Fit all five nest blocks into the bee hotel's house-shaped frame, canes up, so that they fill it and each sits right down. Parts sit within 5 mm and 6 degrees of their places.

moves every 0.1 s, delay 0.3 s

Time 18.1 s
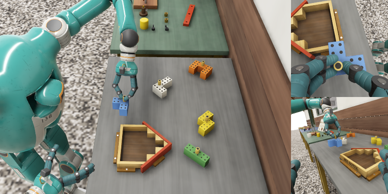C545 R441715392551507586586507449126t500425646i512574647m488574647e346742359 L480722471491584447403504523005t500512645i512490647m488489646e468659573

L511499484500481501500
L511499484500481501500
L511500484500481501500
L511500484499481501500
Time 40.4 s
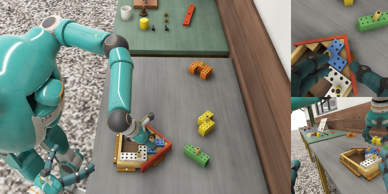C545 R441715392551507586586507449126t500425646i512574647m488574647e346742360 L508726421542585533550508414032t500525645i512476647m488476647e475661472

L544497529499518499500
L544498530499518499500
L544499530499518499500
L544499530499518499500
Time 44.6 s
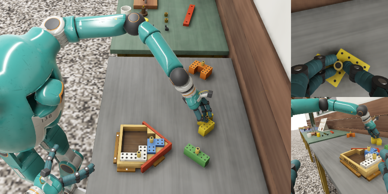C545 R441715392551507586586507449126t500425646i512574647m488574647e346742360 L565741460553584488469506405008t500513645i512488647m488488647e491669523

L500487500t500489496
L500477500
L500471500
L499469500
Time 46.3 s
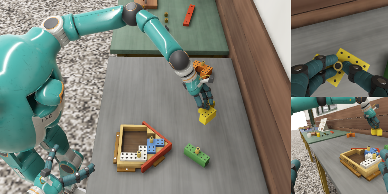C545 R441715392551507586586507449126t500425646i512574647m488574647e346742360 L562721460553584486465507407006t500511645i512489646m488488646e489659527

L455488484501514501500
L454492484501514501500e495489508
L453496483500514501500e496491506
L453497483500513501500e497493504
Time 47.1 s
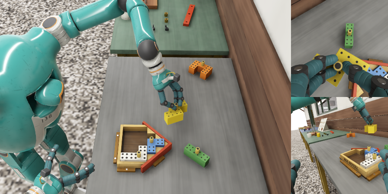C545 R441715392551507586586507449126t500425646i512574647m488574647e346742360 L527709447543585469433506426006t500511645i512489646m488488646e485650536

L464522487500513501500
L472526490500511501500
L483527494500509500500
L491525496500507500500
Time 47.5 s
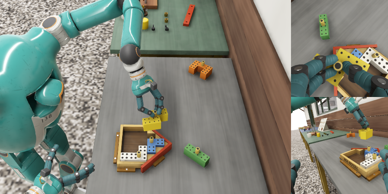C545 R441715392551507586586507449126t500425646i512574647m488574647e346742360 L507713439535586462420507441006t500511645i512489646m488488646e485650534

L497518499500505501500
L500512500500503501500
L501506500500502500500e500500499
hold
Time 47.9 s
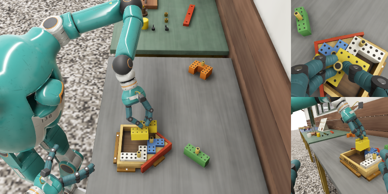C545 R441715392551507586586507449126t500425646i512574647m488574647e346742360 L499724436529586458412506452006t500511645i512489646m488488646e487655532

L500499500
hold
hold
L499501500
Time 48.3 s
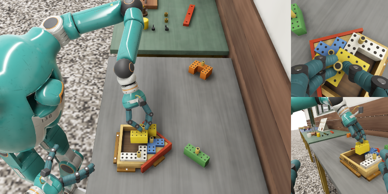C545 R441715392551507586586507449126t500425646i512574647m488574647e346742360 L498727436527586457411506455006t500511645i512489646m488488646e487656532

L497502500501499501500
L497503500
L498503500500500501500
L499504500
L500504500
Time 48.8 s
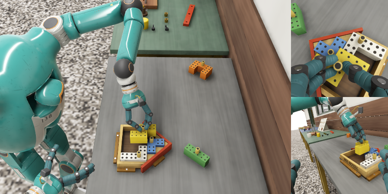C545 R441715392551507586586507449126t500425646i512574647m488574647e346742360 L498728436527586457411506455006t500511645i512489646m488488646e488656532

L500505499
L500506499
L500506499
L500506499
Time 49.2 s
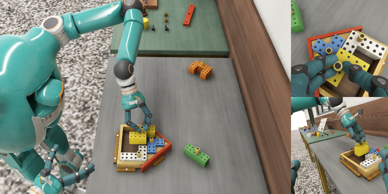C545 R441715392551507586586507449126t500425646i512574647m488574647e346742360 L497729436526587457411505455006t500511645i512489646m488488646e488657532

L500507500
L500508500
L500505500
hold
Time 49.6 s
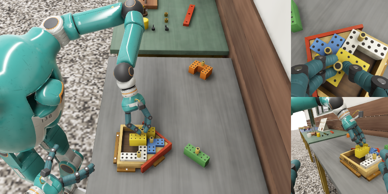C545 R441715392551507586586507449126t500425646i512574647m488574647e346742360 L497732436526587457411505455006t500511645i512489646m488488646e488659531

hold
L501503501
L502507501
L502510501
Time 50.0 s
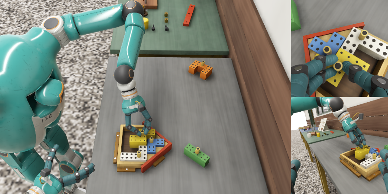C545 R441715392551507586586507449126t500425646i512574647m488574647e346742360 L497734436526587457411505455006t500511645i512489646m488488646e489660531

L501511500
L501509500
L500507500
hold
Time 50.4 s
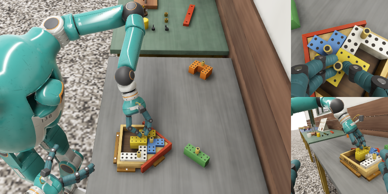C545 R441715392551507586586507449126t500425646i512574647m488574647e346742360 L498737436526587457411505455006t500511645i512489646m488488646e489662531

Lt500489495i500507498
L501501500
hold
Lt500491496i500505498m500506498
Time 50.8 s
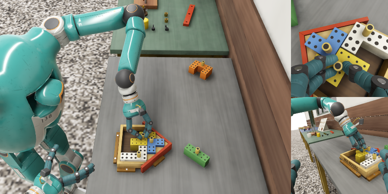C545 R441715392551507586586507449126t500425646i512574647m488574647e346742360 L498739436526587457411505455005t500511645i512489646m488488646e489663530

Lt500497499i500502499m500502499
L501500500t500501500i500499500m500499500
Lt500502500i500498500m500498500
Lt500503500i500497500m500497500
L500499500t500504500i500495500m500496500
L500497500t500512500i500489500m500489500
L500492499m500491500
L500487500t500507500
L499482500
L499481500e497486502
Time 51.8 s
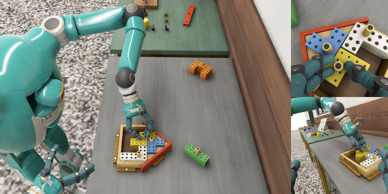C545 R441715392551507586586507449126t500425646i512574647m488574647e346742360 L498739436526587457411505455017t500518645i512483646m488483646e489663530

L499487500
hold
hold
hold
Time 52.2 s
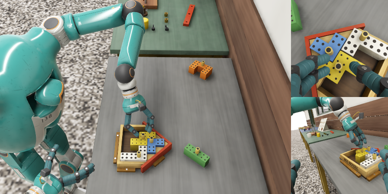C545 R441715392551507586586507449126t500425646i512574647m488574647e346742360 L498732436526587457411505455031t500525645i512476646m488477646e488659531

L505495508
L511490517
L518488528499499500500
L523490536
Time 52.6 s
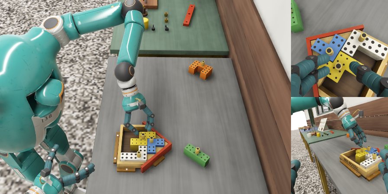C545 R441715392551507586586507449126t500425646i512574647m488574647e346742360 L498731436526587457411505455031t500525645i512476646m488476646e488658531

L527492542500499500500
L530494545500499500500e483495538
L531496546499499500500e481495537
L530497546499499500500
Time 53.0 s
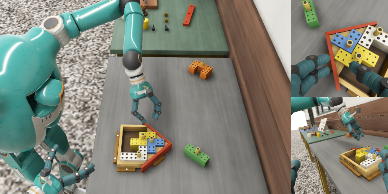C545 R441715392551507586586507449126t500425646i512574647m488574647e346742360 L506726449527586457411505454031t500525645i512476646m488476646e485656543

L530498547500498499500
L530498547
L530499547500499500500
L530500547499499500500
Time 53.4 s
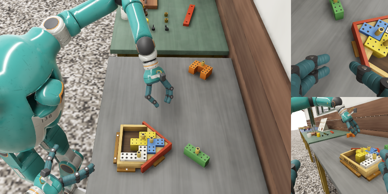C545 R441715392551507586586507449126t500425646i512574647m488574647e346742360 L519725469528586457412504452031t500525645i512476646m488476646e477655559

L530499546
L531499546500499499500
L530499546500499499500
L530499546499499500500e495501506
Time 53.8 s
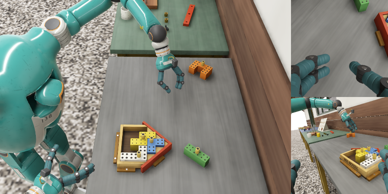C545 R441715392551507586586507449126t500425646i512574647m488574647e346742360 L532724489529585457413505450031t500525645i512476646m488476646e470657569

L530499546499499500500e498500502
L531499546500498499500
L530500547500498499500
L530501546
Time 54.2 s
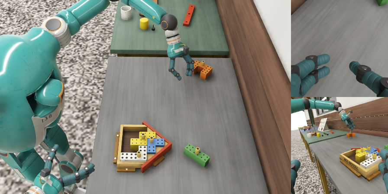C545 R441715392551507586586507449126t500425646i512574647m488574647e346742360 L545724509530585457414504449031t500525645i512476646m488476646e466658574

L531502546499499499500
L530504545
L528508542500499499500
L525510537500499499500
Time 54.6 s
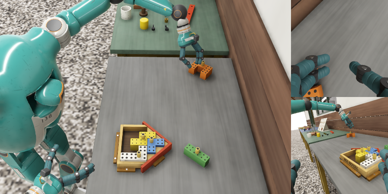C545 R441715392551507586586507449126t500425646i512574647m488574647e346742360 L558724530532585457415505447031t500525645i512476646m488476646e468660573

L519514529500498499500
L514517521
L508515512
L503512505
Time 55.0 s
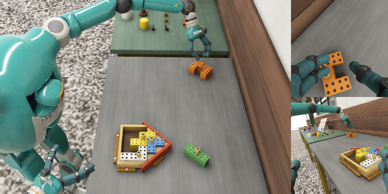C545 R441715392551507586586507449126t500425646i512574647m488574647e346742360 L569727547533584457416505446031t500525645i512476646m488476646e475668566

L501506502
hold
hold
L500500500
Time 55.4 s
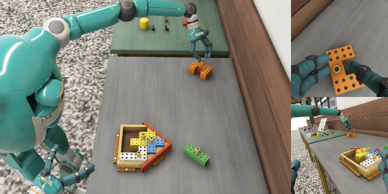C545 R441715392551507586586507449126t500425646i512574647m488574647e346742360 L572733551534584457417506445031t500525645i512476646m488476646e480675560

hold
L500501501
L500505502501499500500
L500510503502499499500
L500514504
L500516503
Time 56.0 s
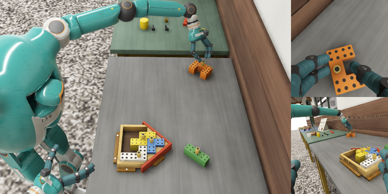C545 R441715392551507586586507449126t500425646i512574647m488574647e346742360 L572733551534584458417506445031t500525645i512476646m488476646e480676560

L500513500
L500509500
L500505500
hold
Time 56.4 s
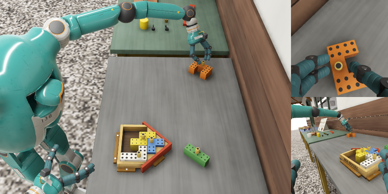C545 R441715392551507586586507449126t500425646i512574647m488574647e346742360 L572739553535584459417507445031t500525645i512476646m488476646e480678560

hold
hold
Lt500495500i500505500m500505500
hold
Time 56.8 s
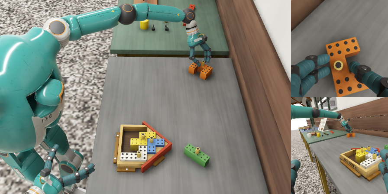C545 R441715392551507586586507449126t500425646i512574647m488574647e346742360 L572741553535584459417508444031t500525645i512476646m488476646e480679560

Lt500495500
Lt500495500i500505500m500505500
Lt500495500i500505500m500504500
Lt500495500m500504500
Lt500495500i500505500m500505500
Lt500495500i500505500
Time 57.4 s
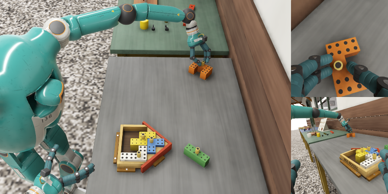C545 R441715392551507586586507449126t500425646i512574647m488574647e346742360 L572741553535584459417508445021t500519645i512481646m488481646e480679560

Lt500495500m500505500
Lt500500499i500502500m500505500
Lt500499500m500501500
Lt500494497i500505498m500503498
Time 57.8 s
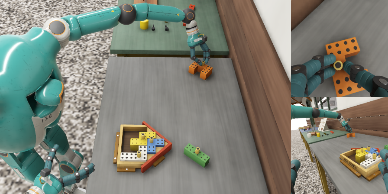C545 R441715392551507586586507449126t500425646i512574647m488574647e346742360 L572741553535584459417508445010t500514646i512486647m488486647e480679560

L500500500t500489496i500507497m500505497
Lt500486494i500509496m500508496
L500496500t500488495
L500491500
L500482500
L500474500
